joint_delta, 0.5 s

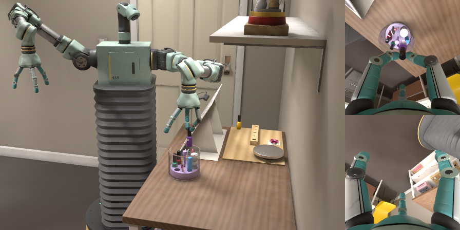R joints -8 129 12 118 -80 88 94, 355 -382 328, 0 0 -100, 0 100 0, 142, tips 0 -82 147, 71 41 147, -71 41 147. L joints 88 40 -75 72 -142 129 48, 591 313 217, 0 0 -100, 46 89 0, 73, tips 0 16 147, 13 -8 147, -89 -51 135. Torso joints 375. Base. Camera 1986 242 730, -95 1 -31, 0 100 1

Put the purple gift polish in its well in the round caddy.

R501500500501500500500500 L487442505482494486546485t500496498i496507497m500500500
